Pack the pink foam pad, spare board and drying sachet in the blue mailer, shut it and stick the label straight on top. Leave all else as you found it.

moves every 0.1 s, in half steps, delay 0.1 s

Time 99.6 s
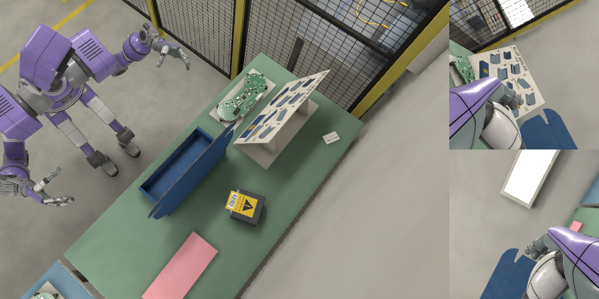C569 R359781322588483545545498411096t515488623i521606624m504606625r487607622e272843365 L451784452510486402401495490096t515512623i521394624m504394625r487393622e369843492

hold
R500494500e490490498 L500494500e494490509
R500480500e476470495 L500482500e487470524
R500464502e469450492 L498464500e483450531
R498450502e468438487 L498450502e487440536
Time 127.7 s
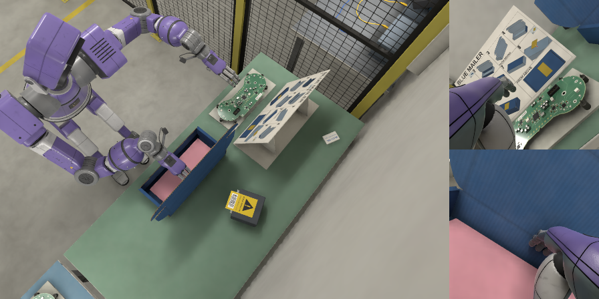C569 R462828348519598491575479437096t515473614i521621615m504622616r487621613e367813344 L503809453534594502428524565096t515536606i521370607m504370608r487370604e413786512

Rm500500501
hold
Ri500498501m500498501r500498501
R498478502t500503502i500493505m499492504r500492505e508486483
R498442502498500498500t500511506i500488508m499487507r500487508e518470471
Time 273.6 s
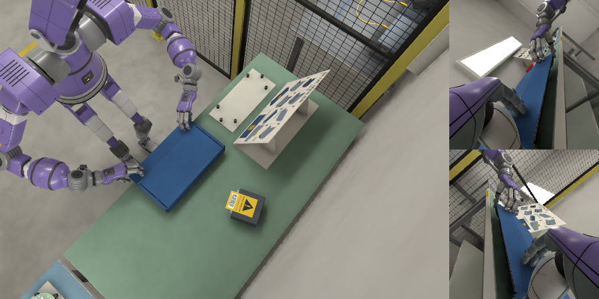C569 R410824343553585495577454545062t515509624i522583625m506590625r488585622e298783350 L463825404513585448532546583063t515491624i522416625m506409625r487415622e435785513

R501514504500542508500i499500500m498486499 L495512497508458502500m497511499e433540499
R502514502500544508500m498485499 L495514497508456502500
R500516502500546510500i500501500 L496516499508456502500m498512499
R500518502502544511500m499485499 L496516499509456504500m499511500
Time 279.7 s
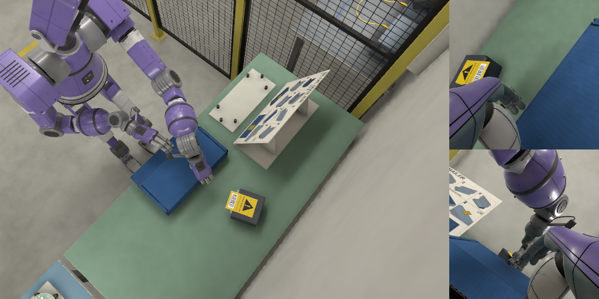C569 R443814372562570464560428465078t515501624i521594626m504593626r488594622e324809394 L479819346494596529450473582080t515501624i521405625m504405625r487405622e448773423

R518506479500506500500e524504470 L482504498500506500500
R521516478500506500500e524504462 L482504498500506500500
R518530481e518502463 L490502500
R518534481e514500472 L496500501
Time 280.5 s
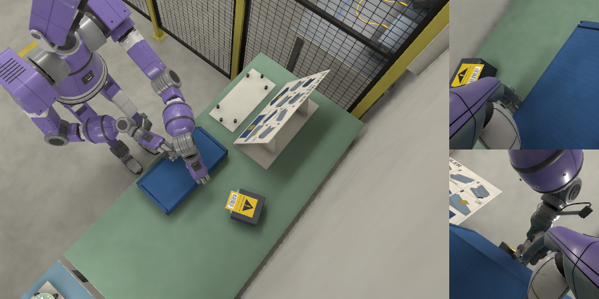C569 R450820366560570462559429462079t515500624i521594626m504593626r488594622e331810384 L476819346496596528452473584082t515501624i520403625m504405625r487405622e447775424

R518514479e517498477
R518510479t500503501e516498483 L498502502i501505501
R518510479 L497502504i501506501
R518508479496500497500t500506501 Li501507501
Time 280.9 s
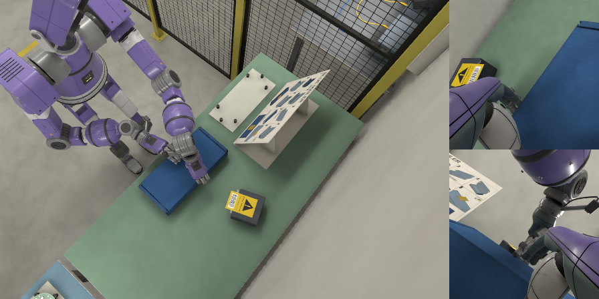C569 R453822363560571463560429462082t515496624i521594626m504593626r488594622e334809380 L475819346496596528452473584082t515501624i520402625m504405625r487405622e447775424

R518508481 L498502502i501509501
R516508483t499508502 L498502502
Rt499509502 Li502511502
R508506489t499511502 Li502512502
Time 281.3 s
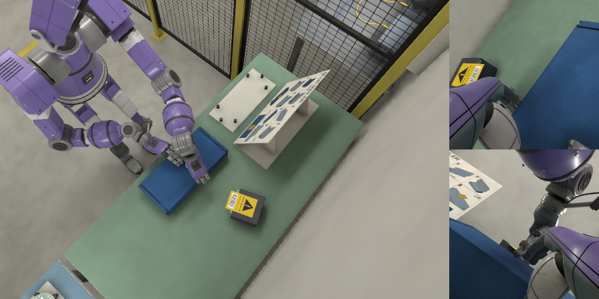C569 R455822361560571463560430462084t516494624i521594626m504593626r488594622e336809379 L475819347496596528452473584083t515501624i520401624m504405625r487405622e447776425

Rt499513502 Li502513502
Rt499514502 Li501514502m499502500
Rt499515501 Li501515502m499502501
Rt499516501 Li501515502
R506504491t498517501 Li501516502
Rt498518501 Li501517502
R504502493 Lm501501500
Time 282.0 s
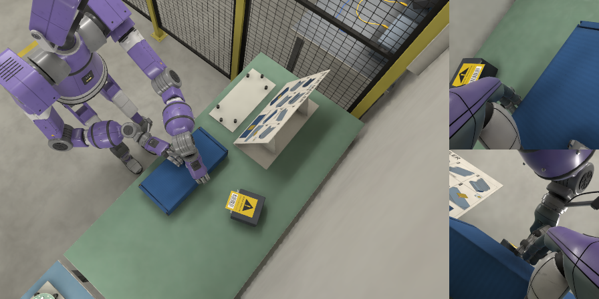C569 R455823361559571463560430462082t516496624i521594626m504593626r488594622e336809379 L475819346496596528452474583082t515501624i521402625m503406626r487405622e447776425

R503502495t498518501 L498504502i501518502
R503500495t498518501 L498504502
R501500496 L498504502i501519501
R500500498t498517501 L500504502
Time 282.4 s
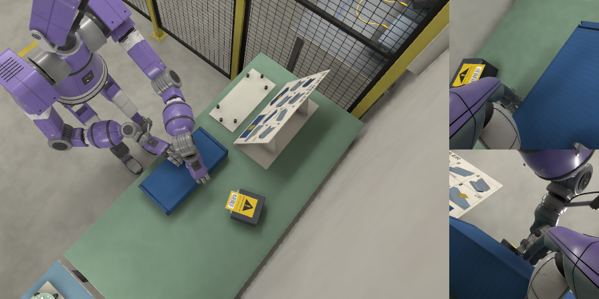C569 R454823361560571463560430462080t515499624i521594626m504593626r488594622e336809379 L476819346496596528452474584081t515501624i521403625m504406626r487405622e447775425

R500498498t498517501 Lm500499499
R500498498 L498504502i501517501
R498496500 L498504502i501517501
R498496500t498513501
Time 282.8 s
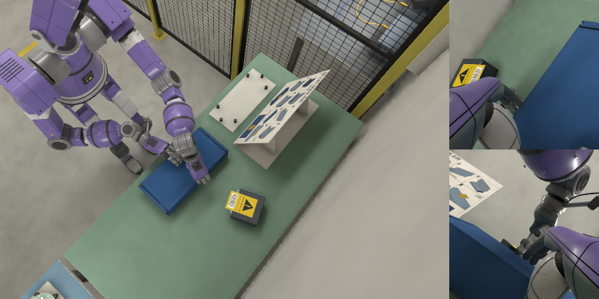C569 R453823362560571462559429462076t515502625i521594626m504593626r488594622e335809380 L476819346496596528452474584080t515501624i521406625m504406625r487405622e447775424

R498496502 L498504502
R498496502 L500502500i500514500
Rt498511500 Li500512500
Rt498510500 Li500510500
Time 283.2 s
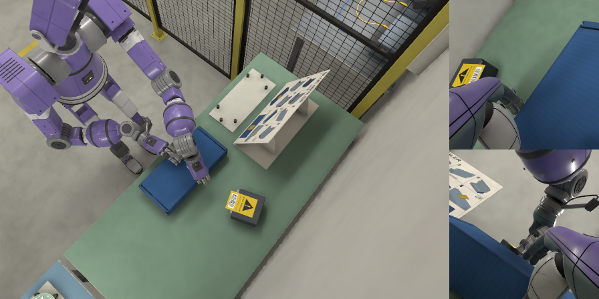C569 R452823363560570462559429462075t515504625i521594626m504593626r488594622e334809380 L477819345496596528452473583078t515501624i522411626m504405625r487405622e447774424

Rt499509500 Li500508500
Rt499509500 Li500506500
Rt499508500 Li500505500
R495498503 L501502496i500504500
R490498510t500507500 L508502491i500504501
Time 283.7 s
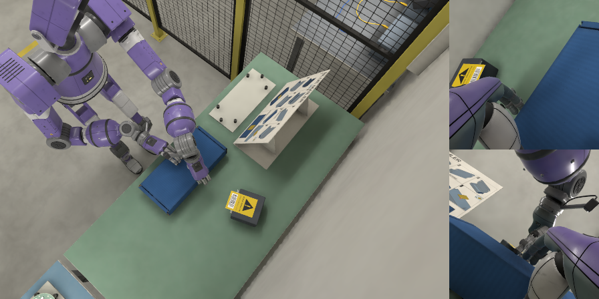C569 R452823363560570462559429462075t514503625i521594626m504593626r488594622e334809380 L477819345496596528452473583078t515501624i521411626m504405625r487405622e447774424

R485498513t500505500 L513498488i500503501
R485496513t500501500 L513490488i500500501
R485478515t501494500 L510462492i500494499
R485458513t501492500e489498492 L507434495i500493499
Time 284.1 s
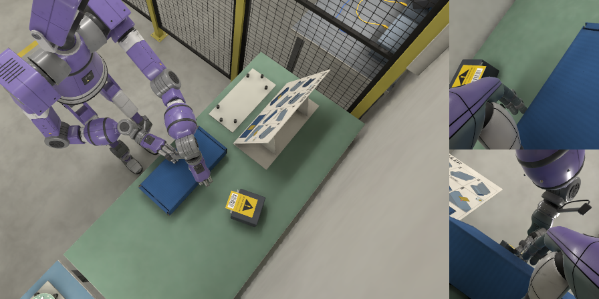C569 R450823365561570462559428463069t514509625i521594626m504593626r488594622e331809382 L479819344495596529452472584076t515501624i521414627m504405625r487405622e447771421

R484448507497494504500 L510430502495494493500i500494499
R486452497496488507500t500496500 L513448509492490488500
R488464489495480513500 L520470514485484483500
R489478482492476517500 L523484517482480478500
